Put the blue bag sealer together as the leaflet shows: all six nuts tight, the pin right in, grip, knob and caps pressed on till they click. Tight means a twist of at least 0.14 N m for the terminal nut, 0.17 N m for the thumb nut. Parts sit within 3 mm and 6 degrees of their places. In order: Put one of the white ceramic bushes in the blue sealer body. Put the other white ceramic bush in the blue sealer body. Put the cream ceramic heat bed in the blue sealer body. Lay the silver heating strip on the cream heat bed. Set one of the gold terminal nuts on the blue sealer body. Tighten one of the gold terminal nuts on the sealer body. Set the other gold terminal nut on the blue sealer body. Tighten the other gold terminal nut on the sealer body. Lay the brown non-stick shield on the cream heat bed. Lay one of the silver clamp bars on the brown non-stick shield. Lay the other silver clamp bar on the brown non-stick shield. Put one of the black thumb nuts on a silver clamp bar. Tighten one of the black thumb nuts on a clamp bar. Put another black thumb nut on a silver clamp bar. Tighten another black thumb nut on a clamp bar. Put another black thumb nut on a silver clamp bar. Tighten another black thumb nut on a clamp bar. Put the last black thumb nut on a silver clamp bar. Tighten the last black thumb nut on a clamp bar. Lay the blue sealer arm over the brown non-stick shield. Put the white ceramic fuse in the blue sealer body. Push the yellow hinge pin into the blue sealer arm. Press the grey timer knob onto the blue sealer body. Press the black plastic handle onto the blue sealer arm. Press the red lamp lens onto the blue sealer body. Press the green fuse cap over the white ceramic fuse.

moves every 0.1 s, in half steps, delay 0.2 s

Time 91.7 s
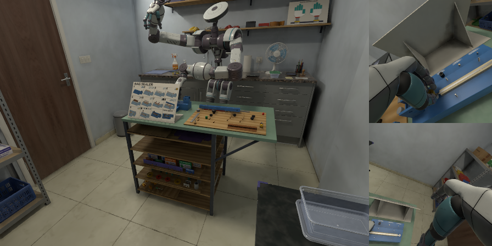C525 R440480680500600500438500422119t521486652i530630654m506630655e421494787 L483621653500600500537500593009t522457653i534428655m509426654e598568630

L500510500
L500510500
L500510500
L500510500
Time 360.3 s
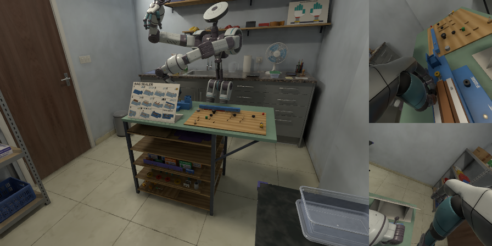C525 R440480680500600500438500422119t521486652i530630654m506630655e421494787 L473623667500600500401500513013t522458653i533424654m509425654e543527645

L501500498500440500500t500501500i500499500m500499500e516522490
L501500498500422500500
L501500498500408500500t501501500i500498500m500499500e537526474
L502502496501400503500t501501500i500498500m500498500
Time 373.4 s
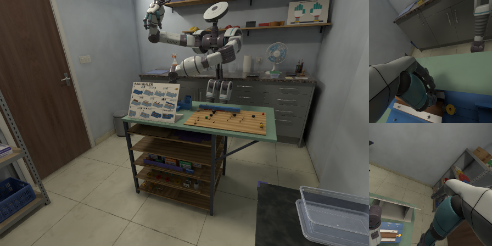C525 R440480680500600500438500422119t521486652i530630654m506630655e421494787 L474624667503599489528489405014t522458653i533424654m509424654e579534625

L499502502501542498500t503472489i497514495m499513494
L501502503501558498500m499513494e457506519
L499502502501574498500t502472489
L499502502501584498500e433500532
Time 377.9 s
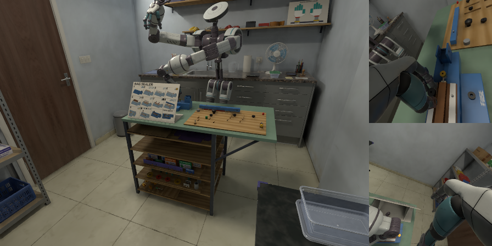C525 R440480680500600500438500422119t521486652i530630654m506630655e421494787 L473624667489599497404488473024t522464653i534420655m509420654e551530639

L500500500501502498500e506538501
Le510554503
L499504502501500498500e512558503
Le517568506
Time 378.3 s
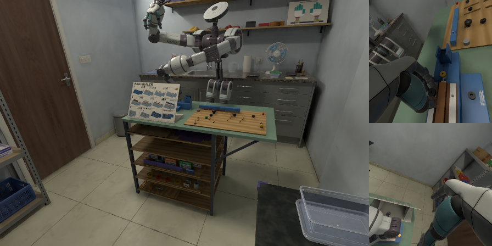C525 R440480680500600500438500422119t521486652i530630654m506630655e421494788 L473624667489599497404489474024t522464653i534420655m509420654e552533639

Le514558507
L500500500
hold
hold
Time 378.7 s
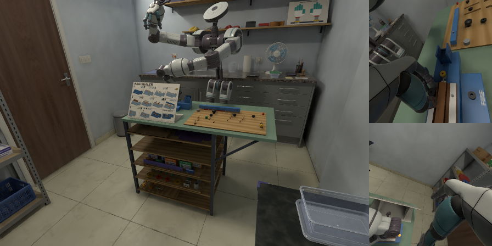C525 R440480680500600500438500422119t521486652i530630654m506630655e421494787 L473624667490599498404490473024t522464653i534420655m509420654e555545640

hold
hold
L503500499500482500500
L504498500501460498500
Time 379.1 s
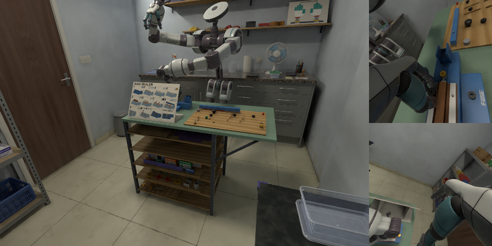C525 R440480680500600500438500422119t521486652i530630654m506630655e421494787 L473624667490599497404490473024t522464653i534420655m509420654e555545640

L504498500504434497500
L503498499504416497500e539526484
L502502496505402498500
L499500497507394499500e573530469
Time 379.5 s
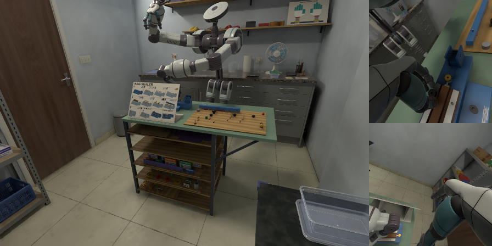C525 R440480680500600500438500422119t521486652i530630654m506630655e421494788 L474624667493600495420491441024t522464653i534420655m509420654e558548639

L503500499509390500500
L503498499507388504500e605530463
L503500499508388506500
L502498501508392506500e618520469
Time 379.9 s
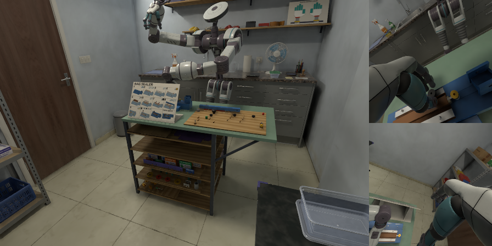C525 R440480680500600500438500422119t521486652i530630654m506630655e421494787 L474624667499600495484495401024t522464653i534420655m509420654e572554633

L504500502507402508500
L502500501505414509500
L502500501505420509500
L501498503503424508500e570532503
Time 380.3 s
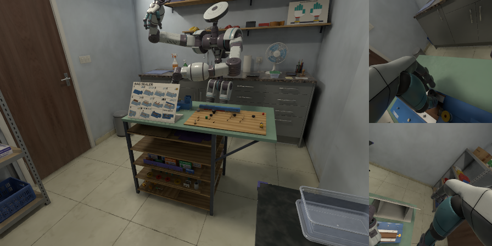C525 R440480680500600500438500422119t521486652i530630654m506630655e421494787 L475624667499600498557499418024t522464653i534420655m509420654e594558627

L501500503503426508500e563570522
L502502501500426509500e552578530
L502502501498426508500
L499498502496426507500
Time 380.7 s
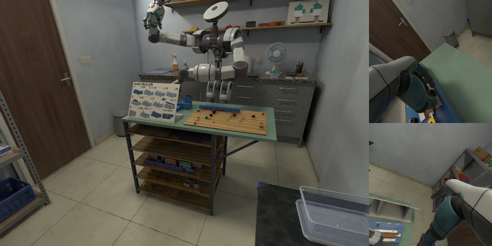C525 R440480680500600500438500422119t521486652i530630654m506630655e421494788 L475624668497600499592503461024t522464653i534420655m509420654e607565627

L500502504495418506500
L500504504495410506500
L500500504494410508500
L499500506493416505500e448568561
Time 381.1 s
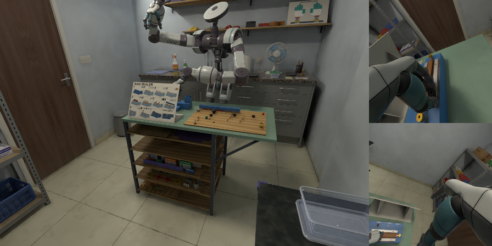C525 R440480680500600500438500422119t521486652i530630654m506630655e421494787 L475624668495600495598506518024t522464653i534420655m509420654e612579635

L499500506492442503500
L499500502493474501500
hold
hold
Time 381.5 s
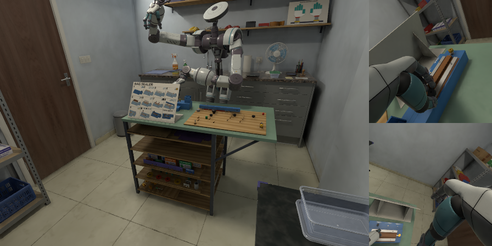C525 R440480680500600500438500422119t521486652i530630654m506630655e421494787 L475624668494599491577510563024t522464653i534420655m509420654e605593646

L500500500
Lt500499500i500501500
Lt500496500i500504500m500504500
Lt500495500i500505500m500505500
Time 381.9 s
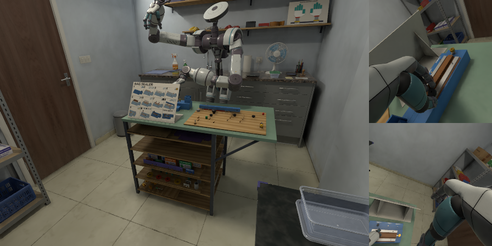C525 R440480680500600500438500422119t521486652i530630654m506630655e421494787 L475624668495599489577511563024t522464653i534420655m509420654e604594647

Lt500495500i500501500m500505500
Lt500495500m501500500
Lt500493498i499506499m500503499
Lt501483494i498512497m499509496
Lt502479492i498514496m499512495
